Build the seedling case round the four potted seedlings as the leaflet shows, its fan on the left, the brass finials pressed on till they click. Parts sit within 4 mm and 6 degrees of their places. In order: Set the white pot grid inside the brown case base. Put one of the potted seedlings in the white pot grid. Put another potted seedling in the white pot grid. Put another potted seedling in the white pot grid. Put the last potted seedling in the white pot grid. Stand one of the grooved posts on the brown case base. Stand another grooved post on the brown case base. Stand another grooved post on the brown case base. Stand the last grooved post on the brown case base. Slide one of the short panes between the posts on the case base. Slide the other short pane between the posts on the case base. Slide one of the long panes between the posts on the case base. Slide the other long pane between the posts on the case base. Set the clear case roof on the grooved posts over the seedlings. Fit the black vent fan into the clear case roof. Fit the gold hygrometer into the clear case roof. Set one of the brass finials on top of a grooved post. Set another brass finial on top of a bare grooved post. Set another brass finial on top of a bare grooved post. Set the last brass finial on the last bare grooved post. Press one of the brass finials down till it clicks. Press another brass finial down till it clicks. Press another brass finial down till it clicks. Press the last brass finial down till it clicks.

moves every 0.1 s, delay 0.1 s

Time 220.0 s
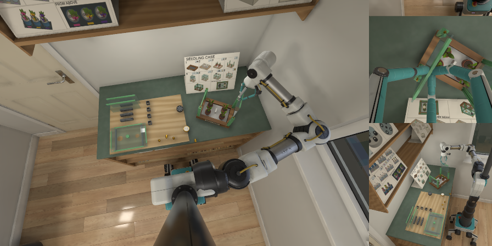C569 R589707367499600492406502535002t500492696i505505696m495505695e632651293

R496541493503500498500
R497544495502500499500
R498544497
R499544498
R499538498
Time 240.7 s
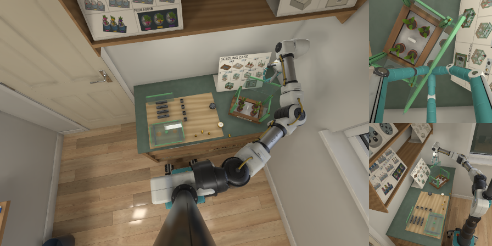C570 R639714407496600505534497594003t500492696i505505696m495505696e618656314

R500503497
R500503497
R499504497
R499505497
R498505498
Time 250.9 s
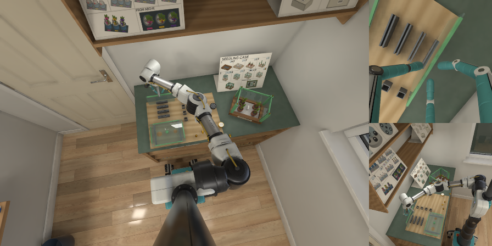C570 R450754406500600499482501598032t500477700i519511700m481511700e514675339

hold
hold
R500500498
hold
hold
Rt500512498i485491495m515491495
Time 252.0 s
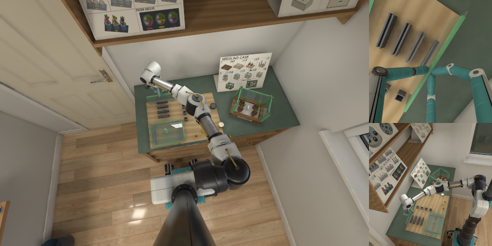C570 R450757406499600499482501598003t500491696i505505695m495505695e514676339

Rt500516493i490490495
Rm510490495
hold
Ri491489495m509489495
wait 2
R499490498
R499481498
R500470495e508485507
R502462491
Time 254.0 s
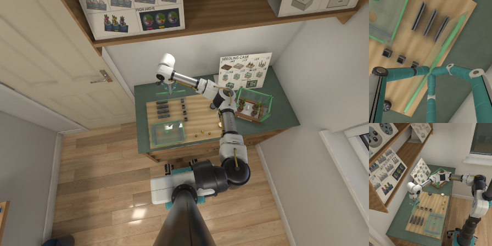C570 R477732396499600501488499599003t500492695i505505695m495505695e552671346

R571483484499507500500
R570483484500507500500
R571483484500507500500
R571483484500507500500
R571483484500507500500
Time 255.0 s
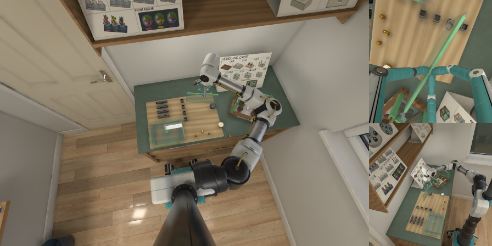C570 R536720385497600502508498600002t500492695i505505695m495505695e607667325

R570483484499507500500
R571482484500507500500
R570483484500507501500
R571483484500507501500
R570483484500507500500
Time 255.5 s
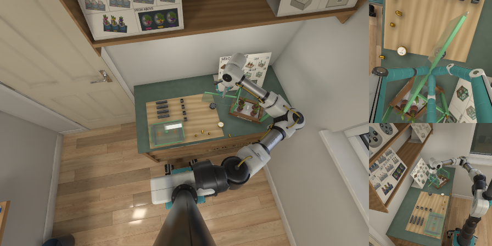C570 R562714380496600502517498599003t500492695i505505695m495505695e621662311

R571483484500507500500
R570483485500507500500
R571483484500507500500
R570482484500507500500
R570482484500507500500
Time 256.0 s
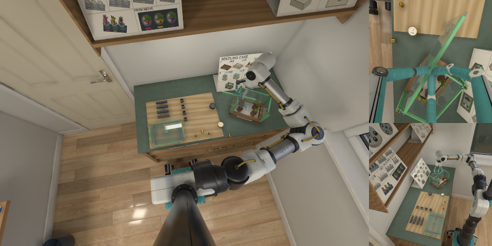C569 R593707374496600503527498596002t500492695i505505695m495505695e633656290

R567483485500506500500
R563484486500505500500
R553487488
R542492490
R534503491500501499500
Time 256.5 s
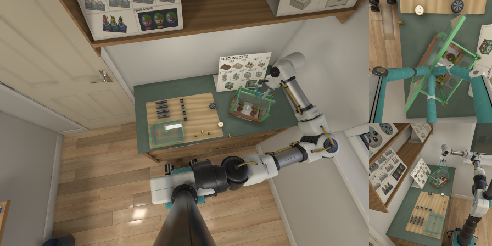C569 R617702369495600503533499594002t500492695i505505695m495505695e637652279

R528515493500501499500
R520526494
R510529496
R503523497
hold
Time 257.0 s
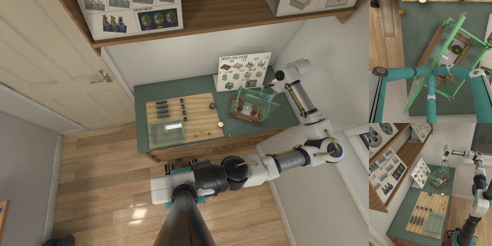C569 R625710368496600503534499594003t500492695i505505695m495505695e638651275

hold
hold
hold
hold
hold
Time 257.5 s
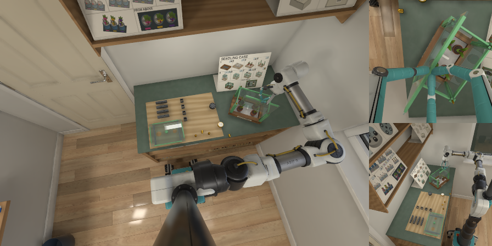C569 R625712368496600503534498594002t500492695i505505695m495505695e638651274

R498498499
R498497500
hold
R498497499501500501500
hold
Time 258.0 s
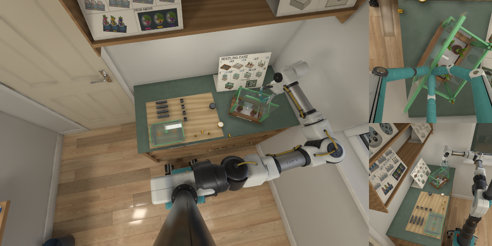C569 R625712368496600503534498594002t500492695i505505695m495505695e638651274

hold
R499498498500500500500
R499499499
R499499502
R498499504
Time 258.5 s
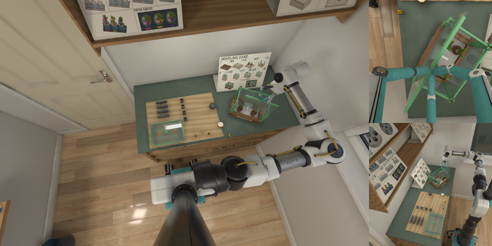C569 R625712368495600504534498594002t500492695i505505695m495505695e638651274

R498499505
R499499505
R499500503
R499500500
R498501499
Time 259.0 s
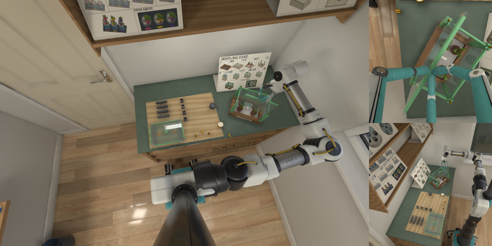C569 R625713370495600503534498594002t500492695i505505695m495505695e638652276

R498501498
hold
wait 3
R499498499
R500499499
R500500499
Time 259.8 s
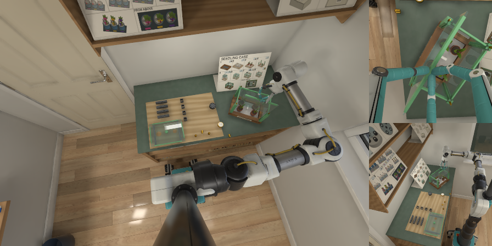C569 R625714370495600504534498594002t500492695i505505695m495505695e638652276

R499502499
R499503498
R500503498
R501503497
R501504498
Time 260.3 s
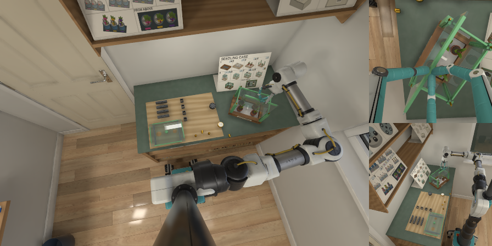C569 R625715370495600503534498594002t500492695i505505695m495505695e638652276

R500505498
R499506498
R499504498
hold
R499500499
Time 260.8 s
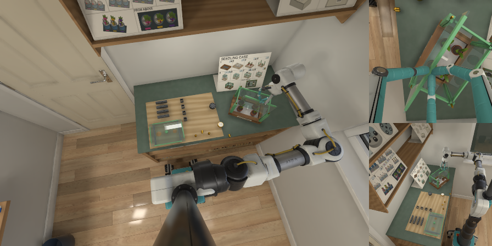C569 R626718370495600503534498594002t500492695i505505695m495505695e638652275

R498499499
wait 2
R498498498
R498497497
R498497496
hold
R498498497
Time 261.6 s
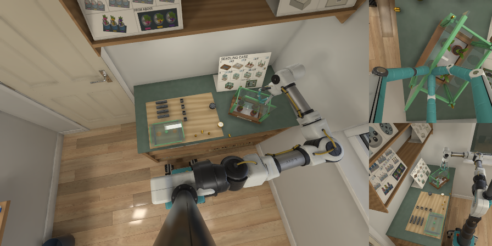C569 R625718369495600504534498594002t500492695i505505695m495505695e638652275

hold
R499499499
R500499501
hold
hold
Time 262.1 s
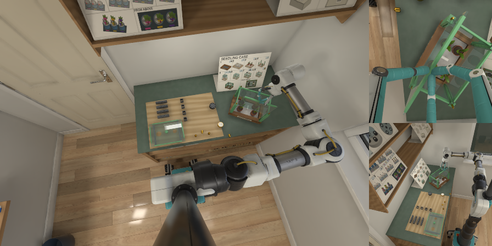C569 R626718370495600504534498594002t500492695i505505695m495505695e638652275

hold
hold
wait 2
R497509500499500499500
R495520501498500498500
R494533502498500497500
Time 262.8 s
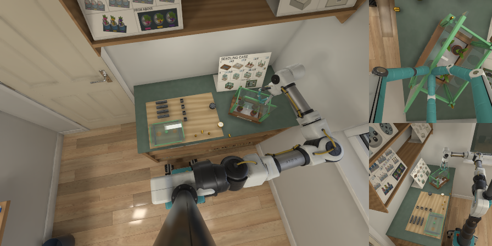C569 R626720370496600503534498594002t500492695i505505695m495505695e638652276

R494540502498500497500
R496543501
R497544499
R499543498
R499542498
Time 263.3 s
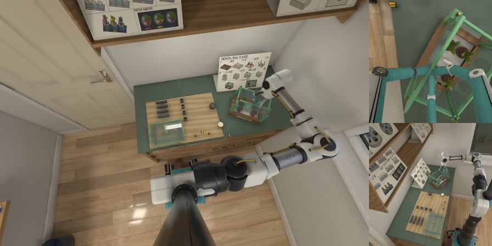C569 R624734371499600501534500594002t500492695i505505695m495505695e637655278

R499535498
R499526499
R499515498
hold
hold
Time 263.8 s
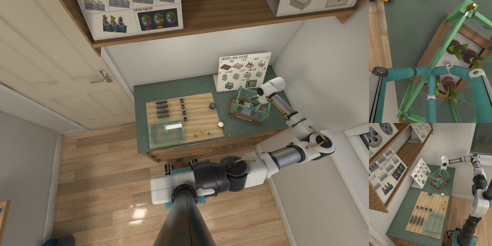C569 R624748371499600501534500594002t500492695i505505695m495505695e637657280

hold
R499499499
hold
Rt500508497i495494498m505494498
Rt500500501i500500501m501500500
Rt500499500i501500500m499500500
Rt500499500i501501500m498501500
Rt500499499i502501499m498501500
Rt500498500i503501500m497501500
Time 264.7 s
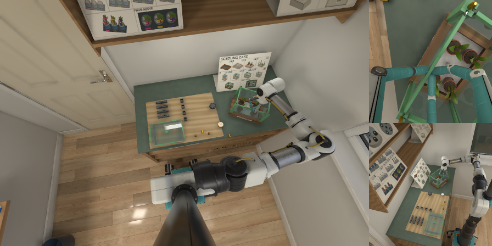C569 R625749371499600501534500594007t500489696i506507695m494507695e637657280

Rt500497500i503501500
Ri503501500m497501500
Rt500495502i507503502m493503502
Rt500491503i510504504m490504503
Rt500491503i510504504m490504503
Rt500493501
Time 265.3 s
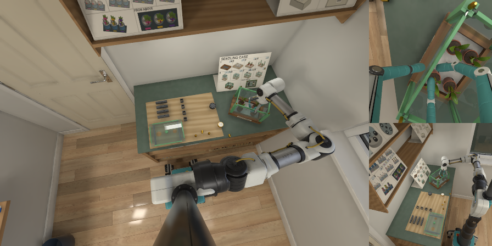C569 R624749371499600501534500594027t500480698i517511698m483511698e637657280

Rt500497501i503501501m497501501
Ri502501500
Rt500499500
Rm499500500
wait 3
R499487499t500498500i502501500m498501500
R498474499
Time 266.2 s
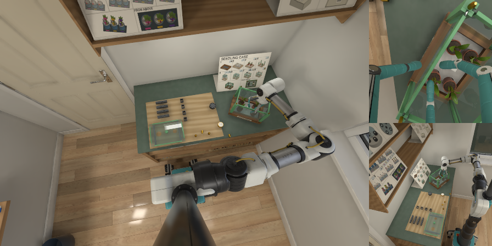C569 R624748371499600501534500594039t500474699i522513699m478512699e637657280

R495460498
R489455496
R481464495
R473478493
R464492491
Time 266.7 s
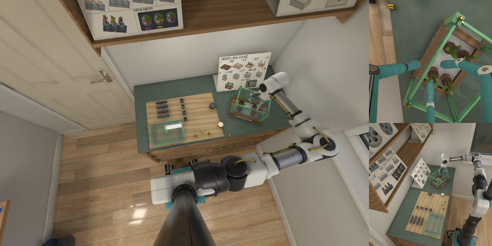C569 R621735370499600501534499594042t500473699i524514699m476513699e637655278

R456500490
R446506487
R437509485
R430510484
R428511483e495509518
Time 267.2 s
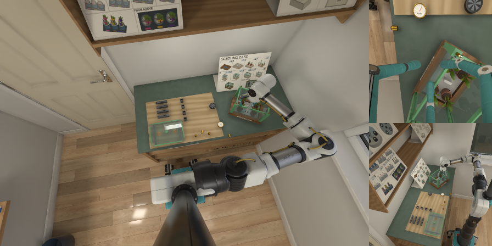C569 R599737365499600501534499594042t500473699i524514699m476513699e637657281

R427510483e492510521
R427510483e490511525
R428510483
R428511483499500500500
R428511483
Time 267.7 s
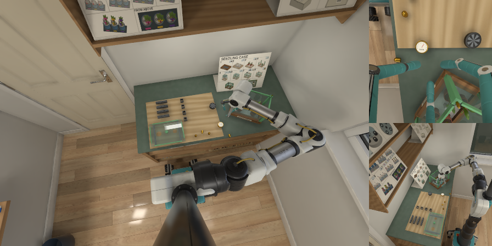C569 R570742359499600501534499594042t500473699i524514699m476513699e633662291

R428511483
R428511484
R428510483500499500500
R427511483e468523540
R427511483e462524541
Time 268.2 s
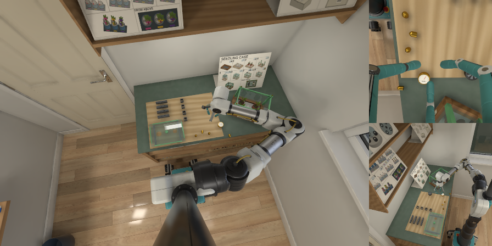C569 R542747353500600500534500594042t500473699i524514699m476513699e621673308

R427510484
R428510483
R428510483
R428511483
R428511483
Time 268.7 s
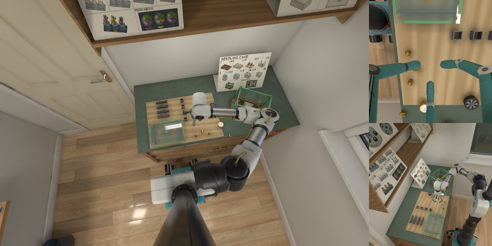C569 R516751347500600500533500594042t500473699i524514699m476513699e606682321

R428511483e440522529
R428510483e438519526
R428510483500500500500
R430510484
R434510485
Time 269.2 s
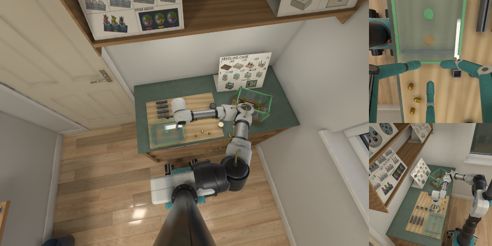C569 R488756340500600500533500594042t500473699i524514699m476513699e581691333

R445508487
R456508489
R464516491
R469525492
R478532494
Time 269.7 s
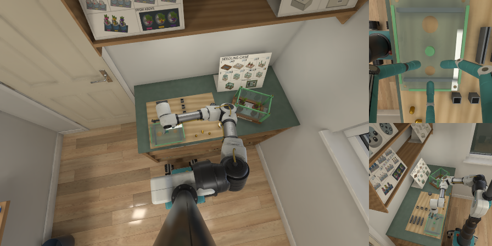C569 R469761336500600500533500594042t500473699i524514699m476513699e561697337

R487533496e492512494
R495524498
hold
hold
hold
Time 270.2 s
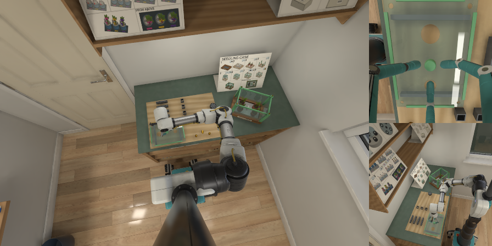C569 R465771335500600500533500594042t500473699i524514699m476513699e556701335

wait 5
R500500499
hold
hold
R499508498
R498517498
R498522498
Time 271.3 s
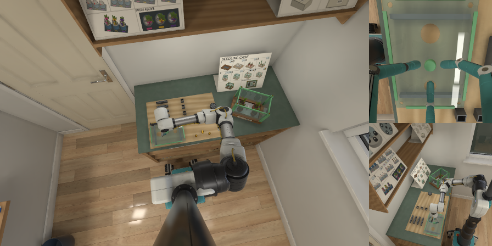C569 R465773335500600500533500594042t500473699i524514699m476513699e556702335

R498521499
R499515499
hold
hold
hold
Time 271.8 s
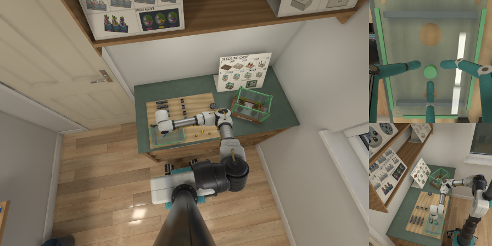C569 R465779335500600500533500594042t500473699i524514699m476513699e556705333

hold
Rt500509501i491495501m509495501
Rt500514497i485491495m515492495
Rt500517495i485491495m515492495
Rt500517494i485491494m515492494
Rt500517494i486491494m515492494
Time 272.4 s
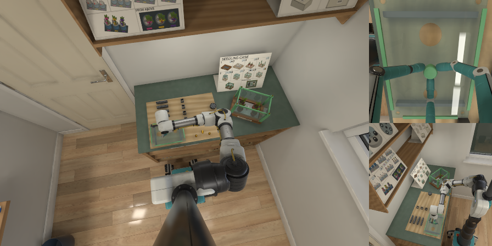C569 R465780335500600500533500594021t500483698i515509698m486508697e556705332

Rt500517494m514491494
Ri486489494
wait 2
R499488499
R500475499
R506458501
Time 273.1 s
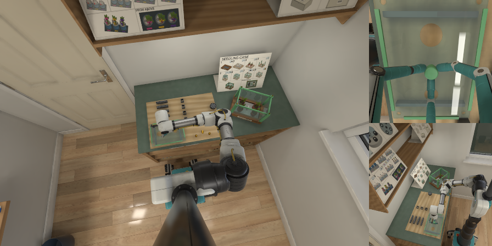C569 R465779335500600500533500594020t500485697i515510698m486509697e556705332

R516447504e517476512
R532447509500502499500e532473510
R547452513500503499500e546473505
R558459517500504499500e556474499
R563463518500505499500e561474494
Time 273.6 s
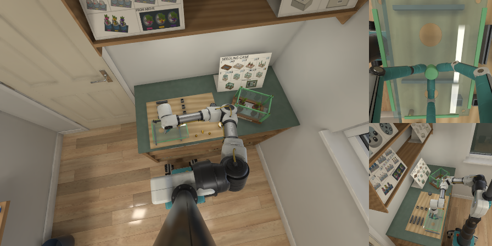C569 R474762338500600500535500594020t500485697i515510698m487509697e565697336

R564465519500506499500e561474490
R565467519500507499500e561473486
R565468519500507499500e560473482
R565470519500507499500e558473478
R566471520501507499500e557472474
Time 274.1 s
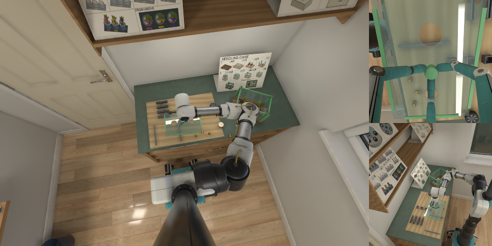C570 R499748346500600500542500591020t500485697i515510698m487509697e588686332

R566472520501507499500
R567473519501507499500
R567474519500507499500
R568476520500507499500
R568477520500507499500
